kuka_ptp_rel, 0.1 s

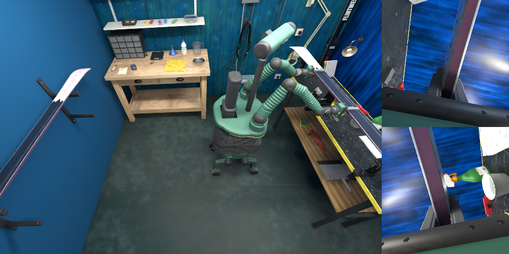R joints -29 24 -45 112 -18 -45 120, 712 -259 225, 100 -1 -1, -1 -1 -100, 17. L joints -31 25 -45 112 -16 -45 120, 718 242 222, 100 -1 -1, 1 0 100, 14. Torso joints 522. Base. Camera -457 -1141 1176, -3 64 -77, 100 -2 -5

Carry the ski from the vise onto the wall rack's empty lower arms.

R: PTP_REL {A1 -2.14, A2 -4.46, A3 -1.16, A4 4.19, A5 0.33, A6 -0.01, A7 -3.39}
R: GRIP(0.2)
L: PTP_REL {A1 -0.04, A2 -4.58, A3 0.78, A4 4.20, A5 -0.06, A6 -0.31, A7 -3.58}
L: GRIP(0.0)
